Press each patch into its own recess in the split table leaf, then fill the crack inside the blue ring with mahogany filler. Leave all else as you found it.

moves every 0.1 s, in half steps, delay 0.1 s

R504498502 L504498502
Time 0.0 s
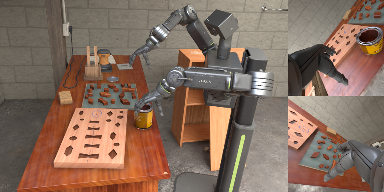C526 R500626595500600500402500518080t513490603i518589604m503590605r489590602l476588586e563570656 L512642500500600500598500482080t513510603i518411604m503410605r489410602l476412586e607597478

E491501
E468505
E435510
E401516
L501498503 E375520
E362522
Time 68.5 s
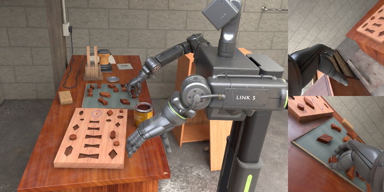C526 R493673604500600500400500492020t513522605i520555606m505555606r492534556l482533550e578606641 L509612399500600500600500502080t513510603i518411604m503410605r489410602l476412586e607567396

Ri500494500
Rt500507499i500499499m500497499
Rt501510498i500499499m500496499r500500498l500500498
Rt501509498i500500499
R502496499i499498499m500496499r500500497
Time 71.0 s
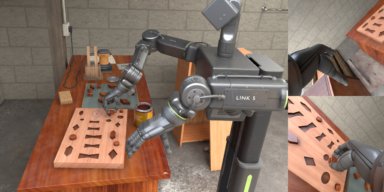C526 R468664534501600501400501492017t513523604i520552605m505553605r492536547l482535543e511597605 L509612398500600500600500502080t513510603i518411604m503410605r489410602l476412586e607567396

R497522491
R499510498t499508498i500498499m501495498
hold
Rr500500501l500500501
Ri499497500
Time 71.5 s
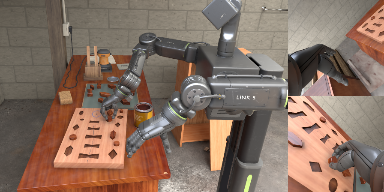C526 R467668532500600501400500492018t513522604i520553605m506553605r492536547l482535543e510599603 L509612399500600500600500502080t513510603i518411604m503410605r489410602l476412586e607567396

hold
hold
hold
R502498506
hold
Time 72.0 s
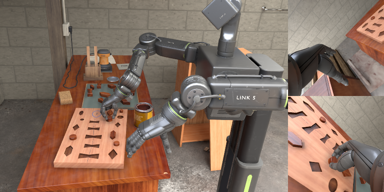C526 R467668532500600500400500492018t512522604i520552606m506553605r492536548l481535544e510599604 L509612399500600500600500502080t513510603i518411604m503410605r489410602l476412586e607567396

hold
R503500501
hold
Rt501508499
R499498503
R494500506
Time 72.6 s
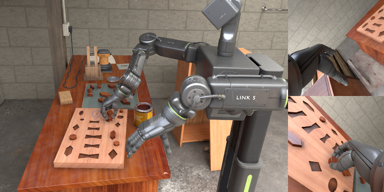C526 R467668532500600501400500492018t513522605i520552605m506553605r492536548l481535544e510599604 L509612399500600500600500502080t513510603i518411604m503410605r489410602l476412586e607567396

R490500508
R494502506
R498504505
R501504502
R503506501
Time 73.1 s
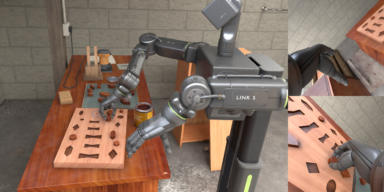C526 R465668533500600500400500492018t513522605i520552606m506553605r492536548l481535544e511600604 L509612399500600500600500502080t513510603i518411604m503410605r489410602l476412586e607567396

R503506501
R503506501
hold
Rt501510497m499494497
Rt501511497i500497499m499493497r499500499
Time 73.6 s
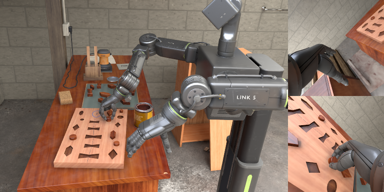C526 R465669533500600500400500492018t513522605i520552605m506553605r492536548l481535544e510600604 L509612399500600500600500502080t513510603i518411604m503410605r489410602l476412586e607567396

Rt501512497l500500499
R503502501r500501499
R503498501t501511497
R503492501
R506488498
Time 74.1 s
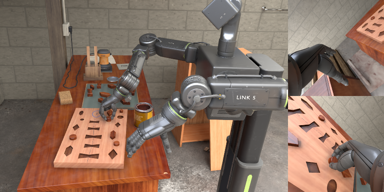C526 R465669533500600500400500492017t513522605i520552605m505553605r492536547l481535543e510600604 L509612399500600500600500502080t513510603i518411604m503410605r489410602l476412586e607567396

R511490496t501508498i499498499m500495498
R514492497
R510496499498500501500r500499501l501500501
Rt500508498
hold
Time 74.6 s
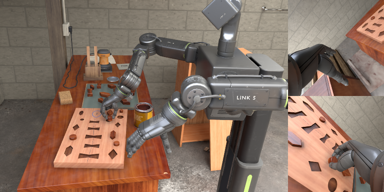C526 R467668532500600500400500492018t514522605i520553605m505553605r492536548l482535543e511600604 L509612399500600500600500502080t513510603i518411604m503410605r489410602l476412586e607567396

hold
R498500505
R492500509502500499500
R492502509
R496502506
R499504503
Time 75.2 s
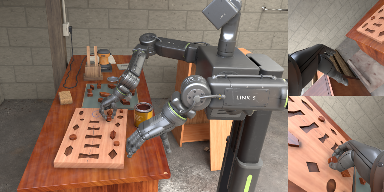C526 R465668533501600501400501492018t514522604i520553605m505553605r492535548l482535544e511600604 L509612399500600500600500502080t513510603i518411604m503410605r489410602l476412586e607567396

R501506502
R503508501t499508498
R503508503
hold
hold
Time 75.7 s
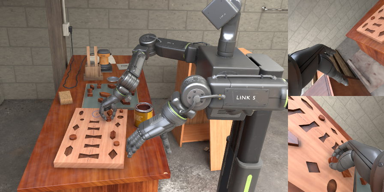C526 R465669533501600501400501492018t513522604i520552605m505553605r492535548l482535544e511601604 L509612399500600500600500502080t513510603i518411604m503410605r489410602l476412586e607567396

R503500501
hold
hold
R503502501
R503506501
R503508501
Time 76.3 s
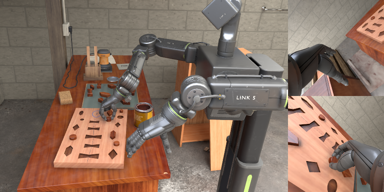C526 R465670533501600501400501492018t513522604i520552605m505553605r492535548l482535544e511601604 L509612399500600500600500502080t513510603i518411604m503410605r489410602l476412586e607567396

R503506501
hold
R503498503t499506499i500498500m500496499
Rt500502500i500499500m500498500
Rt500499500i500501500m500501500
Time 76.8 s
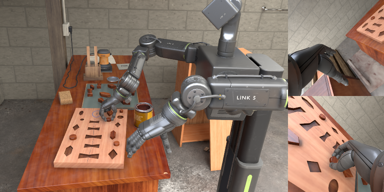C526 R465671533501600501400501492018t513523604i520553605m505553605r492535548l482535544e511602604 L509612399500600500600500502080t513510603i518411604m503410605r489410602l476412586e607567396

R501498502t500498500
Rt500498500i500502500m500502500
Rt500497500i500503500m500502500
Rt500496500i500504500m500504500
Rt500498500i500505500m500504500r500499502l500499501
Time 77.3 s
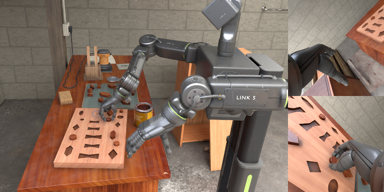C526 R465671533501600501400501492023t513520605i520555605m505556605r492535548l482535544e511602604 L509612399500600500600500502080t513510603i518411604m503410605r489410602l476412586e607567396

Rr500499504l500498504
Rm500502500r500499503
R503494503
R503472503r500500502e503478503 Le498500501
R506450511i500501500m500501500l500500501e509466514
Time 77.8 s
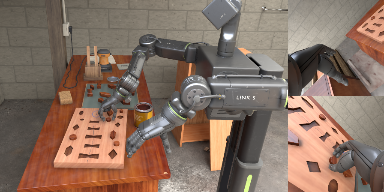C526 R465670533501600501400501492030t513518605i520560605m505560605r492534552l482533547e511601604 L509612399500600500600500502080t513510603i518411604m503410605r489410602l476412586e607567396

R516446545l500500501e529462541
R528460583r500500502l500500501 Le497504497
R537480614l500500501
R542496627l500500501
R543504631r500500501
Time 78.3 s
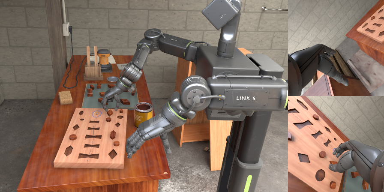C526 R469662544500600500400500492031t513518605i520561605m505561605r492534554l482533549e519596615 L509612398500600500600500502080t513510603i518411604m503410605r489410602l476412586e607567396

R543506631l501500501
R545508631
R544508629
R544506629500500500500
R542506629
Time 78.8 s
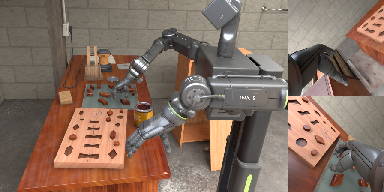C526 R478663572500600500400500492031t513518605i520561605m505561605r492534555l482533550e544599634 L509612399500600500600500502080t513510603i518411604m503410605r489410602l476412586e607567396

R542506629
R541508627
R540506622e613522508
R538506612e598524502
R531504591
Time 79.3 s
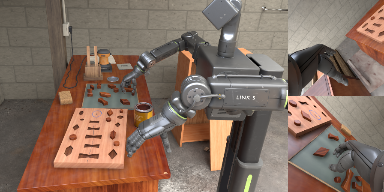C526 R487665600500600500400500492031t513518605i520561605m505561605r492534555l482533550e572603641 L509612399500600500600500502080t513510603i518411604m503410605r489410602l476412586e607567396

R523504568
R514502540
hold
hold
hold
